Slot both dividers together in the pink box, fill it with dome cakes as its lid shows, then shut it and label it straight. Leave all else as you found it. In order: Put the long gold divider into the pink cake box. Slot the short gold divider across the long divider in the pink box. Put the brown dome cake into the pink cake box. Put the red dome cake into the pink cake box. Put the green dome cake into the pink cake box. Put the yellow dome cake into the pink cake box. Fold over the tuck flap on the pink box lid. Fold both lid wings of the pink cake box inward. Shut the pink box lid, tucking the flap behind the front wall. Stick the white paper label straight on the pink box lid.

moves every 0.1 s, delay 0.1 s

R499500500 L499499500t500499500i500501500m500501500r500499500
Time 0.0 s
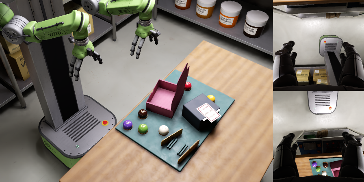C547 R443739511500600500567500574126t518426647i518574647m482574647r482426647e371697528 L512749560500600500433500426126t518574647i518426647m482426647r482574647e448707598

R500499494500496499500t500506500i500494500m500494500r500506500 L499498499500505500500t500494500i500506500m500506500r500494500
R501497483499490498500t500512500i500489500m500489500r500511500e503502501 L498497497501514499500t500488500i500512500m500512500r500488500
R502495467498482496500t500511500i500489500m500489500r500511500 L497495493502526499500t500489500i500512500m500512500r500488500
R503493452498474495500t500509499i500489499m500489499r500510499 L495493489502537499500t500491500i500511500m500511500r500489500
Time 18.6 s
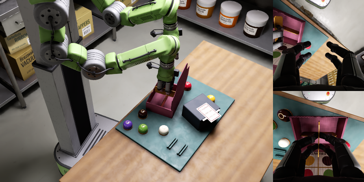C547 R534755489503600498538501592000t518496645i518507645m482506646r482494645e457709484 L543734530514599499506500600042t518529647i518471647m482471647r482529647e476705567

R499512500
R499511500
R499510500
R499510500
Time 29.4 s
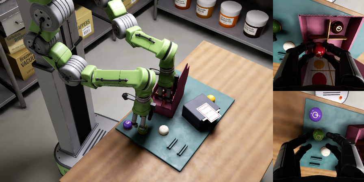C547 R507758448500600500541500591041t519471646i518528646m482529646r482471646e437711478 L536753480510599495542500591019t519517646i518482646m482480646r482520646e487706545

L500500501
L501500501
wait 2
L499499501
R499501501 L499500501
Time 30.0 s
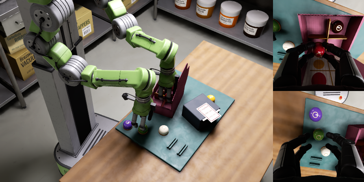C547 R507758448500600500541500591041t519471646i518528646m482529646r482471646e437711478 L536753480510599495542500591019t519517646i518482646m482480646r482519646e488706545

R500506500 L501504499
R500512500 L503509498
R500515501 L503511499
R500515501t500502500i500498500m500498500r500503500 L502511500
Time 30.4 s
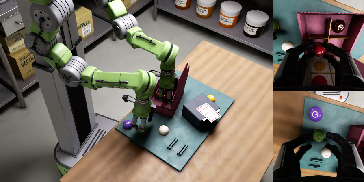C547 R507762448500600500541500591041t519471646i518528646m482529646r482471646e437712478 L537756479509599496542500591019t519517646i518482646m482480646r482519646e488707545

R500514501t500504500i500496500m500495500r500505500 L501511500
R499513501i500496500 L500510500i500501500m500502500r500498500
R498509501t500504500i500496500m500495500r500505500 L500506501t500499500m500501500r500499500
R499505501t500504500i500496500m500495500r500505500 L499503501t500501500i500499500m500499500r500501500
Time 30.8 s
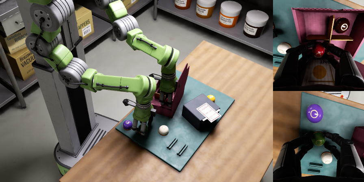C547 R507768448500600500541500591034t519475646i518525646m482524646r482476646e437714478 L538760479509599496542500591019t519517646i518482646m482480646r482519646e488708545

Rt500504500i500496500m500495500r500505500 Lt500502500i500499500m500499500r500502500
Rt500504500i500496500m500495500r500505500 Lt500503500i500498500m500498500r500502500
Rt500504500i500496500m500495500r500505500 Lt500503500i500497500m500497500r500503500
Rt500501499i500497499m500497499r500503499 Lt500505500i500496500m500497500r500503500
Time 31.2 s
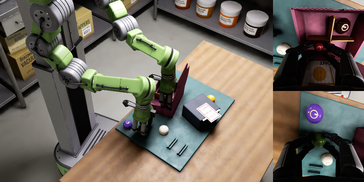C547 R507769448500600500541500591027t519479646i518522646m482520647r482480647e436715478 L538761479510599495542500591022t519519646i518481646m482479646r482521646e488708545

Rt500502499i500496498m500496498r500503498
hold
Ri500497499m500498499r500503499 Li500498500
Lt500501500
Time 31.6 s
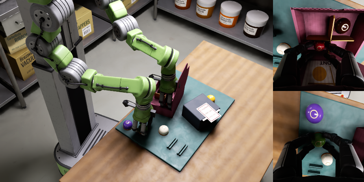C547 R507769448500600500541500591026t519479646i518521646m482518646r482481646e436715478 L538761479510599495542500591030t519523646i518477646m482476647r482524646e488708545

hold
Li500499501
R499499501
hold
L499495504500499500500
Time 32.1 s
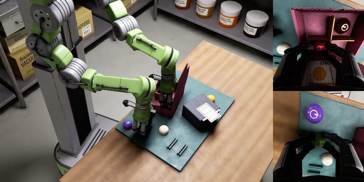C547 R507768448500600500541500591025t519479646i518521646m482519646r482481646e436715478 L538761479510599495542500591032t519524646i518476647m482476647r482524646e488708545

R500499501 L499487509500498500500
L500482522500496500500t500505500i500495500m500495500r500505500
L504481540499492501500
R500492503r500502500 L509484555498489502500
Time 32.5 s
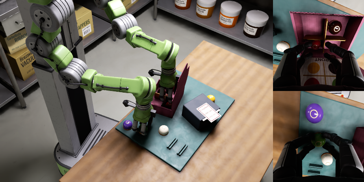C547 R507769448500600500541500591025t519479646i518521646m482519646r482482646e436715478 L538756484510599495538501592037t519527646i518474647m482474647r482526646e487708547

R501481505 L514489564498486502500
R507471512499501499500 L518494567499484502500
R517467524 L522497566499483503500
R527468536499500498500 L526499560499483503500
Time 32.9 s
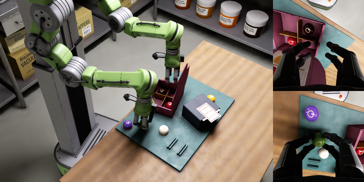C547 R509760452501600499542500591025t519480646i518520646m482519646r482482646e437713478 L544752510508600494519505598042t519529646i518471647m482471647r482529646e482708560

R534473545499499497500 L530500551499483503500
R536483550499500497500 L535500535500482502500
R537492553499500497500e516498504 L542499517501481502500e533496491
R538499553499500496500e512497506 L545500496501480503500e544493483
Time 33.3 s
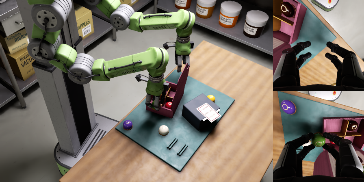C547 R524751470505600497542501591024t519480646i518520646m482519646r482482646e446710479 L558752528505600494494507600042t519529646i518471647m482471647r482529646e485707564

R538504551499500496500 L545500477501481503500
R535506546 L542501460502481502500
R528506535500500498500 L538502448502481502500
R518504522 L532506441502481501500
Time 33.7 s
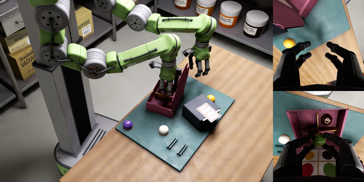C547 R539753490508600495542501591024t519480646i518520646m482519646r482482646e458708484 L576753517501600497467503594042t519529646i518471647m482471647r482529646e504702555

R507502509 L525510438502482500500
L518512444501486499500
L512510455501489499500
L506507472500493499500
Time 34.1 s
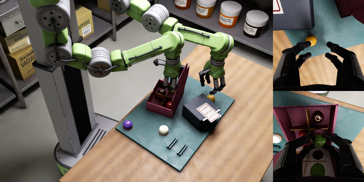C547 R543754494509599495542500591024t519480646i518520646m482519646r482482646e462708486 L587757495499600500446500584042t519529646i518471647m482471647r482529646e521691539

Re503506500 L501502487e506493491
L499500497
hold
hold
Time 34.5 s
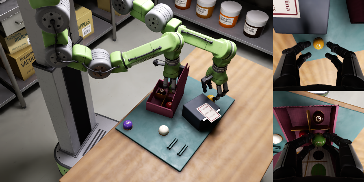C547 R542754494510599495542500591024t519480646i518520646m482519646r482482646e462710486 L588758489500600500442500582042t519529646i518471647m482471647r482529646e524687533

hold
L498500499
R499500498r500502499 L498500498
Ri500499500
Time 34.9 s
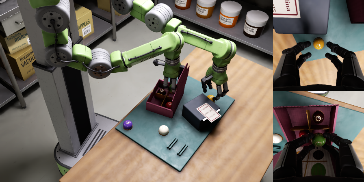C547 R542754494510599495542500591024t519480646i518520646m482519646r482482646e462709486 L588758489500600500442500582042t519529646i518471647m482471647r482529646e524687533

L498499500
hold
Ri500498500r500501500
Re501494500 L498500500e502492498
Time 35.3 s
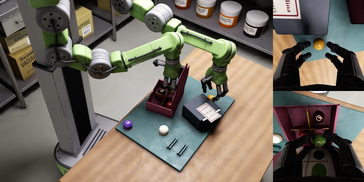C547 R542754493510599495542500591024t519480646i518520646m482519646r482483646e462709486 L588758489500600500442500582042t519529646i518471647m482471647r482529646e524687533

R500504500e500493500 L498506500e502495498
R502509500e502500500 L498512500e502497499
R501512499 L497516501
R502509500m500499500r500501499 L499512500t500498500i500503500m500503500r500498500
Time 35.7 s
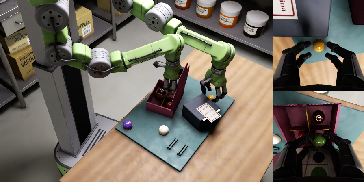C547 R543756493510599495542500591024t519480646i518520646m482518646r482482646e462708486 L587762489500600500442500582042t519529646i518471647m482471647r482529646e525686533

R500509500500499500500 L499512500t500496500i500505500m500505500r500495500
R500509500 L498512501i500505500
R499506500t500501500i500499500r500500501 L498509501t500496500i500505500m500505500r500495500
R499503500t500499500i500501500m500501500r500499501 L498504501t500496500i500505500m500505500r500495500
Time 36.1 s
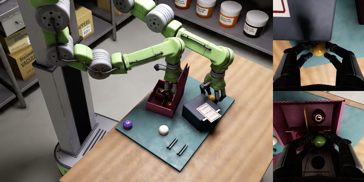C547 R544760493509599495541500591024t519480646i518520646m482519646r482482646e462710486 L587768489500600500442500582034t519525646i518475647m482475647r482525646e525687532

R499501500t500498500i500502500m500502500r500499500 L499501500t500496500i500505500m500505500
Rt500497500i500503500m500503500r500498500 L498500500500499500500t500496500i500506500m500505500r500495500
Rt500497500i500503500m500503500r500497500 Lt500496501i500506500m500505500r500495500
Rt500497500i500503500m500503500r500496500 Lt500501501i500501500m500501500r500499500
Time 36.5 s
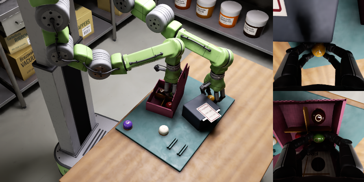C547 R544761493510599495541500591028t519478646i518522646m482521646r482481646e462710486 L587768489500600500442500581025t519521646i518480647m482480647r482521647e526687532

Rm500503500r500496500 Lt500498499i500505498m500504498r500496498
Ri500502500
L499499502
R499499501 L499498502i500503499m500503499r500496499
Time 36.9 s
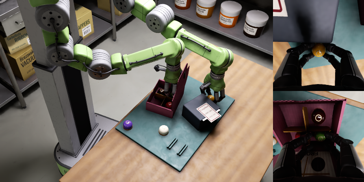C547 R544761493510599495541500591033t519476646i518525646m482524646r482477646e462710486 L587768489500600500442500581023t519521646i518482647m482481646r482520646e525687532

hold
Rm500501500r500499500
Rr500498500
Rt500499500m500501500
R496493499m500501500 L498493502500501500500
R491483497500498500500 L497483505
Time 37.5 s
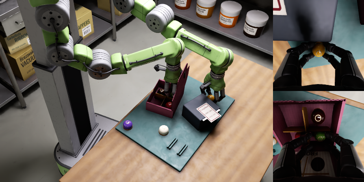C547 R544761493510599495541500591034t519475646i518525646m482525646r482475646e462710486 L587768489500600500442500581022t519520646i518482647m482481646r482519646e525687532

R482477489500492499500t500496500i500504500m500504500r500496500 L493474516500504500500r500498499e489509514
R472476476500484499500 L487469533499508500500
R466478463500477499500 L481471547498512501500
R463481452500470500500 L475476556498515501500r500498500
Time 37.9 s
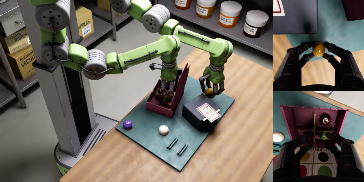C547 R538753488511599497531500595040t519472646i518528647m482528646r482472646e455709484 L585759496500600499447501585022t519520646i518482646m482482646r482519646e520691538

R465484444499466500500 L469482558498517501500m500502500
R469487441499465500500 L463488557499518501500
R473488440499466499500 L459493548500518501500
R474488440500465499500 L456497536500517500500
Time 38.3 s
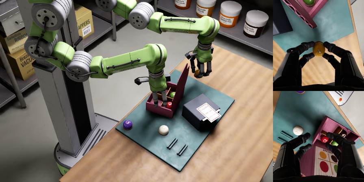C547 R524746467513599502486499599042t519471646i518529647m482529646r482471646e443706479 L573751518500600496467504594022t519520646i518482646m482482646r482519646e505698554

R478490447499469500500 L454498517500517500500
R483492460499477500500 L451499498501518500500
R489495475499486500500 L452499478501519500500
R494498488 L454499461502519500500
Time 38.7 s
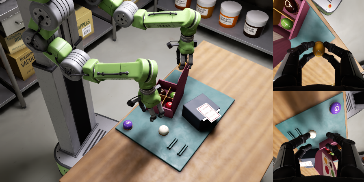C547 R515742447512599508447500585042t519471646i518529647m482529646r482471646e441701475 L555750527500600495491505600022t519520646i518483646m482482646r482519646e487702563

L458500450502519500500
R500500501499500500500 L461502444502519500500
L464505442501518500500
R499499501 L465507442501517500500e505503476
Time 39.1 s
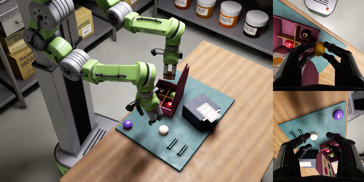C547 R513741443511599508442500581042t519471646i518529647m482529646r482471646e441700474 L538750508500600499518501598021t519520646i518483646m482482646r482519646e482701560

L468508449500515500500
L475507461500512500500
L484504476500508501500
L492502490
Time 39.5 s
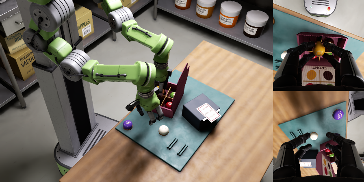C547 R513741443511599508442500581042t519471646i518529647m482529646r482471646e441701474 L525753488501600501538499592021t519520646i518483646m482482646r482519646e483702552

hold
L499500501499500500500
hold
hold
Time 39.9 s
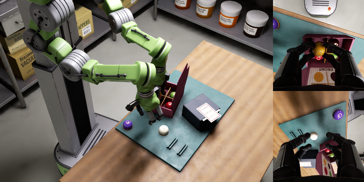C547 R513741443511599508442500581042t519471646i518529647m482529646r482471646e441701474 L523754485500600500541500591021t519520646i518483646m482482646r482519646e483702550

hold
R500500501 L500500501
hold
L500499501
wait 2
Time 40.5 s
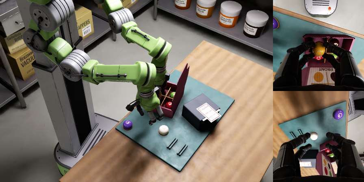C547 R514741444512599508442500581042t519471646i518529647m482529646r482471646e441701474 L524754485500600500541500591021t519520646i518483646m482482646r482519646e483702550

L499505500
L499510500
L499512500
L499510500
